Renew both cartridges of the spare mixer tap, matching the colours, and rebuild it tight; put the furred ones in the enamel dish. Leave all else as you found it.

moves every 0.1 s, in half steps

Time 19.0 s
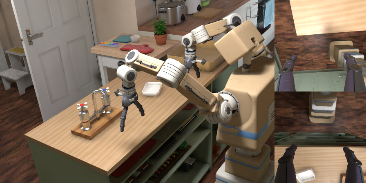C527 R555703666500600500438500422126t500426646i500574647e612632679 L475703575500600500562500579126t500575646i500426647e522634546

R504498500 L504498500
R504496500 L504494500
R503488501e493496499 L504488500e498492505
R503478501e491488500 L503478501e498482504
R504470500e491480500 L503468501e498474504
R504464500e492474498 L504462500e498468504
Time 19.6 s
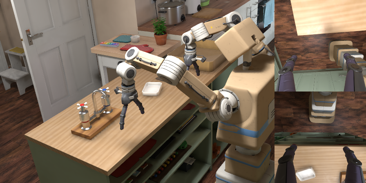C527 R555699666500600500438500422126t500426646i500574647e611629679 L475699575500600500562500579126t500575646i500426647e522631546

R504456500e493466495 L504454500e500462504
R504448500e494462490 L504446500501500502500e501456506
R504442500e494462485 L504442500e501456511
R504450500e494464490 L504450500e499460510
R503458501e494464494 L503456501e498460508
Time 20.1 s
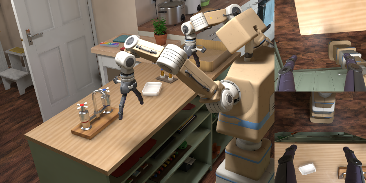C527 R555686665500600500438500422126t500426646i500574647e610619677 L476686575500600500562500579126t500575646i500426647e523619547

R503460501e494464497 L503458501e497460506
R504456500e494464497 L504456500e498460504
R504452500e494462494 L504452500e498460504
R504452500e494462494 L506450499e499458503
R504456500e494462497 L506452499e499456503
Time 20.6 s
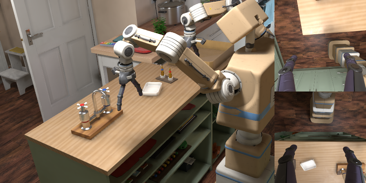C527 R555674666500600500438500422126t500426646i500574647e610608676 L476674575500600500562500579126t500575646i500426647e523608547

R504458500e495462498 L504452500501500502500e501456502
R503454501e495460496 L504448500e499456503
R504452500e494460494 L504448500e500458504
R504452500e496460493 L504450500e500458504
R505456502e496460498 L504452500e500456504
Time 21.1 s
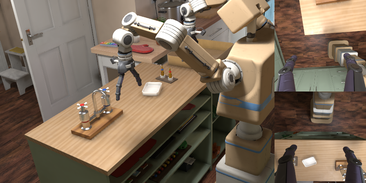C527 R555662665500600500438500422126t500426646i500574647e609597676 L476662575499600501562500579126t500575646i500426647e524595546

R505454502e495460496 L506450499e499456503
R504456500e497460495 L506450499e499458503
R504454500e497458495 L504448500501500502500e499456503
R504454500e498458497 L504452500e499456503
R504454500e496460498 L505454502e498458505
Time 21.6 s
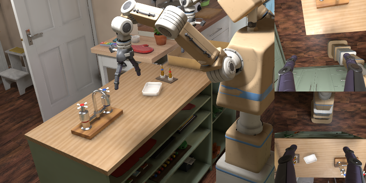C527 R555651666500600500438500422126t500426646i500574647e609585676 L476649574498600501562500579126t500575646i500426647e525583545

R504454500e497460495 L505452502e497458506
R504454500e497458495 L504450500e497458506
R505456502e496458498 L504452500e498458504
R505460502e496460500 L504456500e497458502
R504464500e494464506 L504464500e495462498
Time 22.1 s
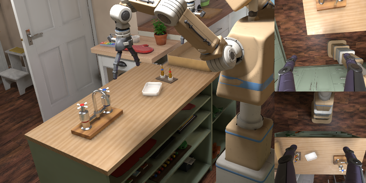C527 R555639666500600500438500422126t500426646i500574647e609574676 L476638574498600501562500579126t500575646i500426647e525571545

R504472500e494470506 L504470500e495468498
R504482500e497482502 L504478500e497482502
R507490501
R507494501
hold
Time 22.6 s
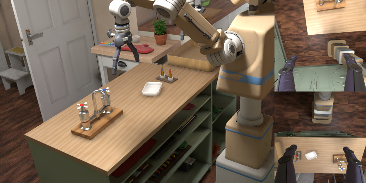C527 R555635666500600500438500422126t500426646i500574647e609569677 L476634574498600501562500579126t500575646i500426647e524567544

hold
hold
B501500503
B502500510
B504500519
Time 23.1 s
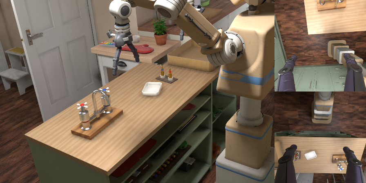C527 R553635665500600500440500420126t500426646i500574647e608569677 L476633572498600501560500580126t500575646i500426647e525567543

B506500528
B508499536
B509499544
B511500552
L505496502 B512500559
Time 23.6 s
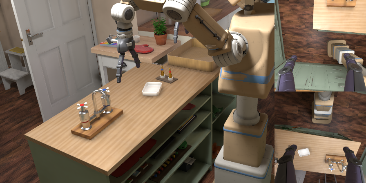C527 R541635657500600500453500412126t500426646i500574647e595569678 L480633553498600501547500588126t500575646i500426647e531567534

B514500565
B515500570
B516500575
B516500577
B517500581
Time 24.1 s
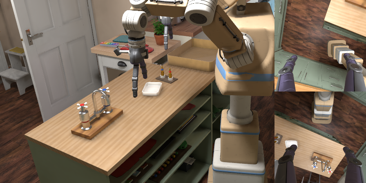C527 R524635639500600500478500402126t500426646i500574647e571569673 L493634523498600500522500598126t500575646i500426647e547567518

B518500584
B518500585
B518500585
B517500582
B517500583
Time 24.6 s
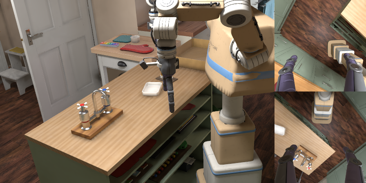C527 R511635613500600500509500400126t500426646i500574647e545569661 L517634493498600500491500600126t500575646i500426647e570567505

B517500579
B516500576
B515500570
B514499565
B513499561
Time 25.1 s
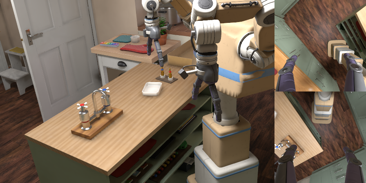C527 R507635589500600501535500406126t500426646i500574647e526569644 L544634475498600499465500594126t500575646i500426647e593567501

B511500552
B509500544
B507500537
B506500530
B505500521
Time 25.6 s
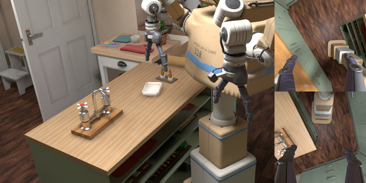C527 R507635576500600500548500412126t500426646i500574647e518569632 L561633468498600499452500588126t500575646i500426647e607567501

B503500512
hold
hold
hold
hold
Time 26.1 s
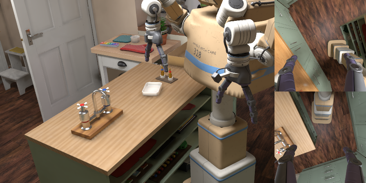C527 R507635575500600500549500413126t500426646i500574647e517569630 L562633468498600499451500587126t500575646i500426647e608567501

hold
R493506513t500503500i500497500
R485514527500502500500t500512500i500488500e475496525
R469524547500504500500e461490549
R457534566500506500500t500510499i500490499e453490563
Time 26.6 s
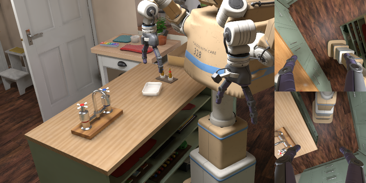C527 R502639581500600501547501412109t500437646i500562647e512568636 L562634468498600499451500587126t500575646i500426647e608566501

R451544576500506500500t500507500i500490500e453496570
R449548580500506500500t500506500i500489500e452504569
R448548578500506500500t500505500i500488500
R448546578500506500500t500506500i500489500
R446546579500506500500t500507500i500489500
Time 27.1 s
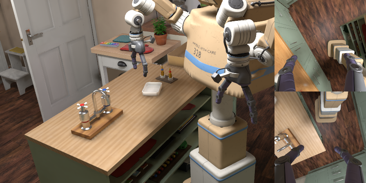C527 R488653601500600500542500409083t500447646i500546647e498570655 L562634468498600499451500587126t500575646i500426647e608567501

R444548580500506500500t500508500i500488500
R444548580500506500500t500508500i500488500
R445548582501506502500t500508500i500489500
R446548579501506502500t500508500i500495500
R446548579500506500500t500508500i500496500
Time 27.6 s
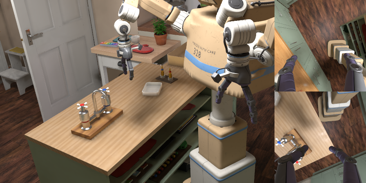C527 R472666622501600500537500407056t500460646i500532647e488578671 L562633468498600499451500587126t500575646i500426647e608567501

R446546579500506500500t500511500
R444548580501508502500t500509498i500484496e477546552
R444548580501508502500t500504500i500499500
R446548579501506502500t500510498i500488497
R446548579499506503500t500501501i500506502e487548542
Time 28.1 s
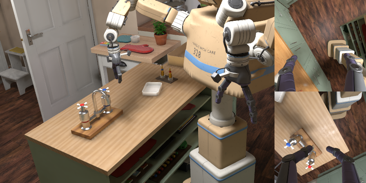C527 R457680642501600500532500405033t500473645i500522645e483589686 L562633468498600499451500587126t500575646i500426647e608567501

R447546576499506503500i500506501e488550536
R445548577501506502500t500496501e490550531
R445548577501506502500e490546524
R445546577501508502500e491548521
R446546574501508502500e491548512
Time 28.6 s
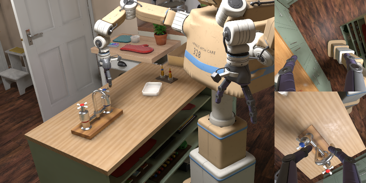C527 R441693663501600500526499403044t500470646i500530647e480602695 L562633468498600499451500587126t500575646i500426647e608567501

R448544571501506502500e490544503
R454540565501504502500e490538494
R466530549499504503500e491534492
R480516530e493524492
R493504511
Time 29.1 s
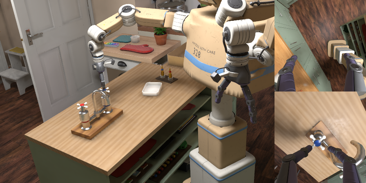C527 R432702676501600499522499403044t500470646i500530647e479612696 L562633468498600499451500587126t500575646i500426647e608567501

R499498503
hold
hold
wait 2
R506496499
R506494499
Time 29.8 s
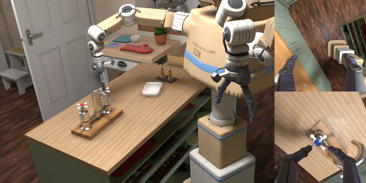C527 R432702676500600499522499403044t500470646i500530647e479612696 L562633468498600499451500587126t500575646i500426647e608567501

hold
hold
hold
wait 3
R505504504500502500500
R507514508500504500500
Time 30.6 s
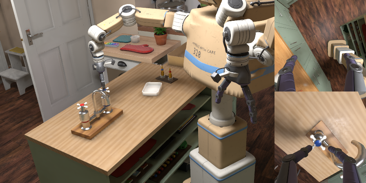C527 R432703676500600499521499402044t500470646i500530647e479612696 L562633468498600499451500587126t500575646i500426647e608567501

R506528510502506499500
R506536510
R504532507
R504522502e496524500
R504510500
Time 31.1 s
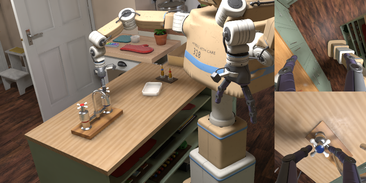C527 R432711678501600500519500402044t500470646i500530647e478617696 L562633468498600499451500587126t500575646i500426647e608567501

hold
hold
hold
Rt500505500i500495500
hold
Rt500505500i500495500
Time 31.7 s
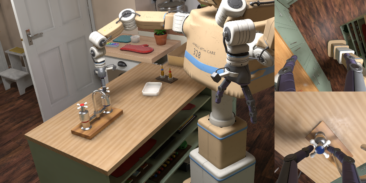C527 R432711678501600500519500402036t500474646i500526647e478618696 L562633468498600499451500587126t500575646i500426647e608567501

Rt500505500i500495500
Rt500505500i500495500
Rt500505500i500495500
Rt500505500i500495500
Rt500499500i500495500
Rt500502499i500499499
Rt500517494i500478491
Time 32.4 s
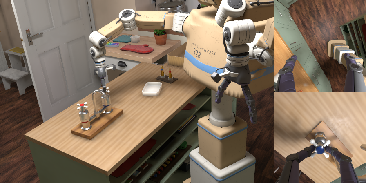C527 R432711678501600500519500402023t500480646i500519646e478618696 L562633468498600499451500587126t500575646i500426647e608567501

Rt500531485i500460477
Rt500539476i500450463
R502494499i500451464
R503486498
R503476498i500450463
R503464498t500536478
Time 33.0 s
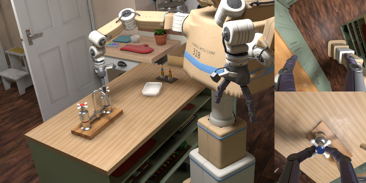C527 R432709678501600500519500402020t500482645i500518646e478617697 L561633468498600499451500587126t500575646i500426647e608567501

R503458498
R504458500
R504464500
R504480500
R503492501
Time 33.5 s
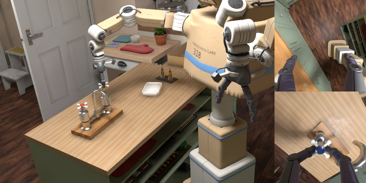C527 R432702678500600500519500402020t500482645i500518646e479614698 L562633468498600499451500587126t500575646i500426647e608567501

hold
hold
hold
hold
R511500512
R517506527
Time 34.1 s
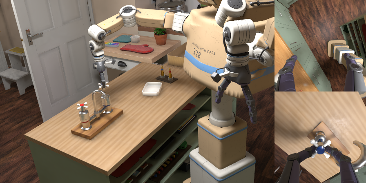C527 R433702679501600500519500402020t500482645i500518646e480614699 L562633468498600499451500587126t500575646i500426647e608567501

R530512552
R540520574
R548526588
R547532591
R546548585
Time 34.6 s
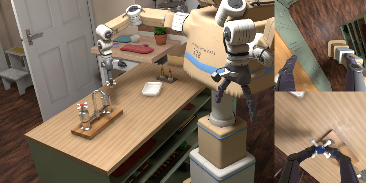C527 R442709698500600500519500402020t500482645i500518646e488618715 L562633468498600499451500587126t500575646i500426647e608567501

R539564572
R528580549
R519594533501502502500
R510596513
R504590502
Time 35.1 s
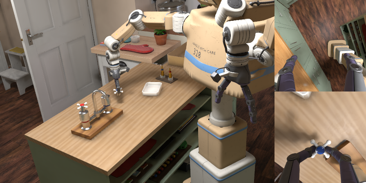C527 R448732711500600500519500402020t500482645i500518646e490627717 L562633468498600499451500587126t500575646i500426647e607567501

R503568498
R503548498
R503532498
R503520498
R502508499
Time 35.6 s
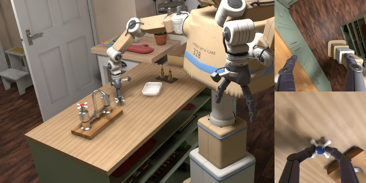C527 R448746711500600500519500402020t500482645i500518646e487635712 L562633468498600499451500587126t500575646i500426647e608567501

hold
hold
hold
R503500498t500520491i500470486
Rt500501500i500499500
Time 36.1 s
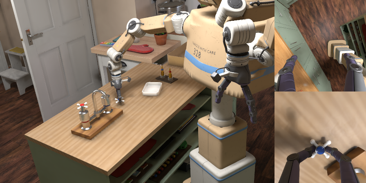C527 R448746711500600500519500402021t500481645i500518646e487635712 L562633468498600499451500587126t500575646i500426647e608567501

Rt500498500i500502500
R502498499t500497500i500504500
Rt500490500i500510500
Rt500476500i500524500
Rt500480500i500520500
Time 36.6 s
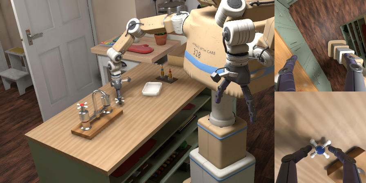C527 R448746711500600500519500402055t500463646i500535647e487635712 L561633468498600499451500587126t500575646i500426647e608567501

Rt500489500i500512500
hold
hold
R502490499
R502476499
R502450499500502500500
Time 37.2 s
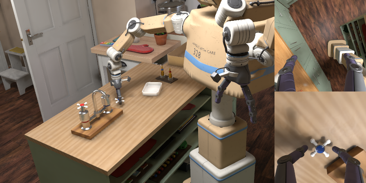C527 R448744710500600500519500402068t500457646i500542646e488634713 L562633468498600499451500587126t500575646i500426647e608567501

R502420495500508500500
R495402482500514500500
R487400466500516500500
R477408447499518498500
R469418428499518498500
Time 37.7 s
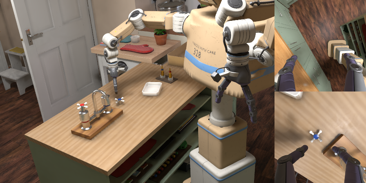C527 R445722704499600500507500400068t500457646i500542646e490624717 L562633468498600499451500587126t500575646i500426647e608567501

R463426418502518499500
R462432416502518499500
R463436418500518500500
R468446424499516498500
R475468440499514498500e469480437
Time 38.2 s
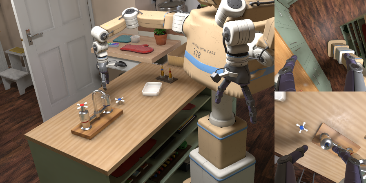C527 R435705683500600500491500400068t500457646i500542646e481618703 L562633468498600499451500587126t500575646i500426647e608567501

R487498466500510500500e481490458
R496514489501506502500
R501510497
hold
hold
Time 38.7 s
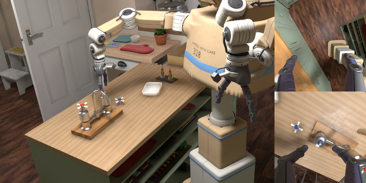C527 R432706678500600500486500401068t500457646i500542646e479617698 L562633468498600499451500587126t500575646i500426647e608567501

hold
R503510501
R504524502
R503538501
R503548501
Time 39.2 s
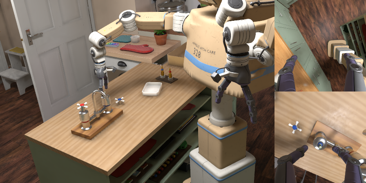C527 R432713678500600500486500401068t500457646i500542646e478620697 L562633468498600499451500587126t500575646i500426647e608567501

R504552500
R504552500
R502542499
R503530501498500501500
R503512501
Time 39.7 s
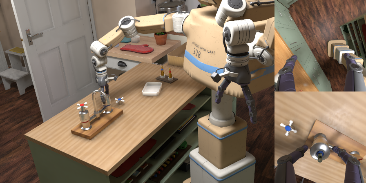C527 R432725678500600500486500401068t500457646i500542646e478627694 L562633468498600499451500587126t500575646i500426647e608567501

hold
hold
hold
Rt500505500i500495500
R504498500
Rt500505500i500495500
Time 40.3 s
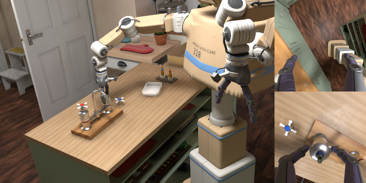C527 R432725678500600500486500401060t500461646i500538646e478627694 L562633468498600499451500587126t500575646i500426647e608567501

Rt500505500i500495500
R503496501t500505500i500495500
Rt500505500i500495500
Rt500505500i500495500
Rt500501500i500495500
Rt500504499i500493499
Rt500509498i500486497
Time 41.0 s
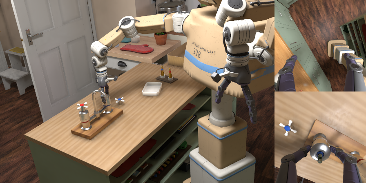C527 R432725678500600500486500401049t500467646i500532647e478627694 L562633468498600499451500587126t500575646i500426647e608567501

Rt500515496i500480494
Rt500514497i500481495
R503492501t500515497i500480495
R503482501
R504466500
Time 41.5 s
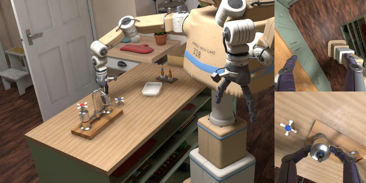C527 R432723678500600500486500401046t500469646i500531646e478627695 L562633468498600499451500587126t500575646i500426647e608567501

R504452500
R504440500
R504432500
R504436500
R503450501
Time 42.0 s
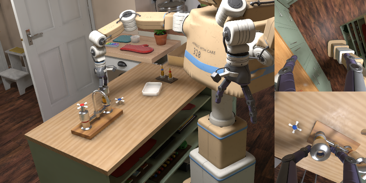C527 R432709678499600500486500401046t500469646i500531646e479619698 L562633468498600499451500587126t500575646i500426647e608567501

R503466501
hold
hold
hold
hold
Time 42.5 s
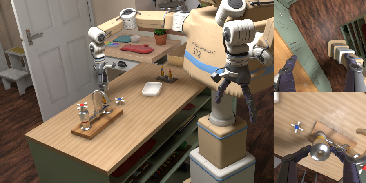C527 R432705678500600500486500401046t500469646i500531646e479617699 L562633468498600499451500587126t500575646i500426647e608567501

R508484498500506500500e500486496
R517476493500514500500
R540494482500522500500
R564524471500526500500
R579546465500530500500
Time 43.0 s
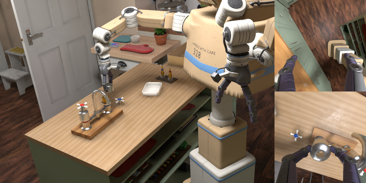C527 R442707674500600500469500405046t500469646i500531646e481617703 L562633468498600499451500587126t500575646i500426647e608567501

R586556461500532500500
R583562460499534498500
R578568463499534498500
R569582468499536498500
R555592476498536501500
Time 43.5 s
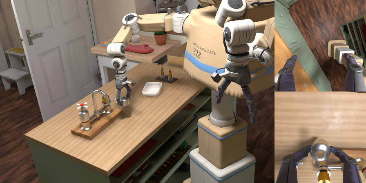C527 R461726664500600501441501419046t500469646i500531646e482626705 L562633468498600499451500587126t500575646i500426647e608567501

R533596486498534501500e493546476
R521596493498532501500
R508574498498522501500
R503554501498514501500
R501534502
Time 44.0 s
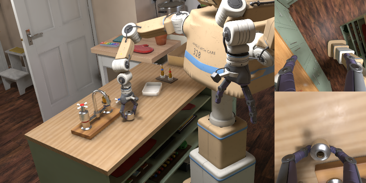C527 R465747663500600500425500433046t500469646i500531646e481638699 L562633468498600499451500587126t500575646i500426647e608567501

R503524501
R501510502500500500500
R501502502
R501502502
hold
Rt500510498i500484497
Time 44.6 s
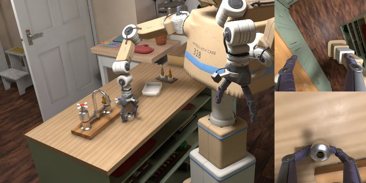C527 R465749662500600500425500434046t500469646i500531646e481640698 L562633468498600499451500587126t500575646i500426647e608567501

Rt500503499i500495499
Rt500499500i500501500
Rt500497500i500503500
Rt500495500i500505500
Rt500492500i500507500
